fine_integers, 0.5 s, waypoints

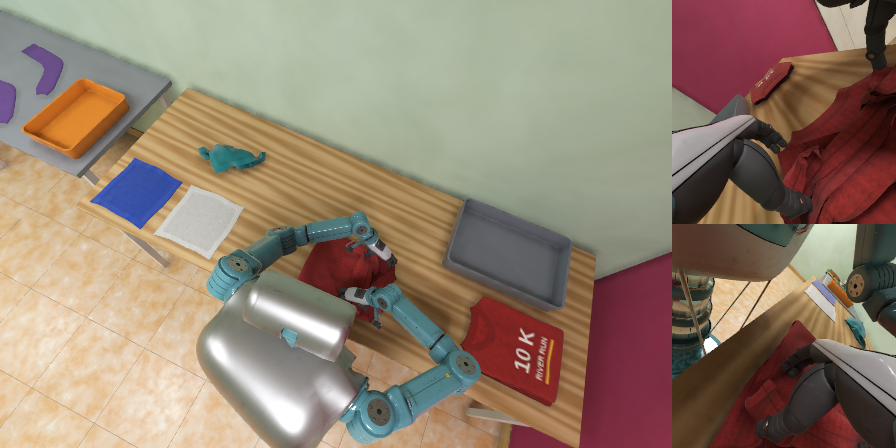R 330 -24 50, 2 -7 -100, -26 96 -7, 75, tips 15 2 124, 21 92 125, 4 92 125. L 526 11 50, 2 -8 -100, -26 96 -8, 75, tips 15 -2 124, 21 -92 125, 4 -92 125. Base. Camera 8 -89 1296, 37 24 -90, 66 -74 8
33031,-2395,4952,-4185,31005,-1133,7517,1471,151,12425,2102,9166,12539,398,9171,12522,52615,1099,4998,-4139,31037,-1206,7514,1472,-165,12422,2081,-9171,12511,401,-9188,12535,0,0,0

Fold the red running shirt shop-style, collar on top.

32428,-330,8062,-4145,30793,-2636,7511,1479,163,12428,2071,9149,12512,396,9193,12523,51732,4353,8053,-4140,30812,-2669,7538,1500,-92,12391,2143,-9192,12502,409,-9210,12471,4,1,0
